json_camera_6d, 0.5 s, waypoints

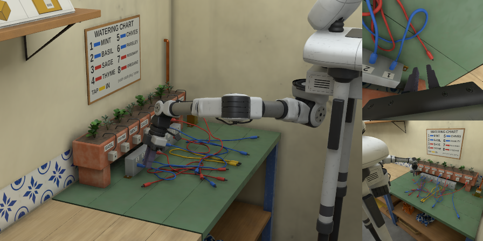R -131 166 2115, -31 94 16, 42 29 -86, 21. Base. Camera 928, 1 -95 -33
{"arm": {"position": [-0.131, 0.166, 2.115], "rotation": [0.853, 0.198, 0.484, 0.421, 0.290, -0.860], "gripper": 0.021}, "base": [0.000, 0.000, 0.000]}

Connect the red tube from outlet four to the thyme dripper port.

{"arm": {"position": [-0.128, 0.202, 2.097], "rotation": [0.696, 0.121, 0.708, 0.673, 0.234, -0.702], "gripper": 0.021}, "base": [0.000, 0.000, 0.000]}
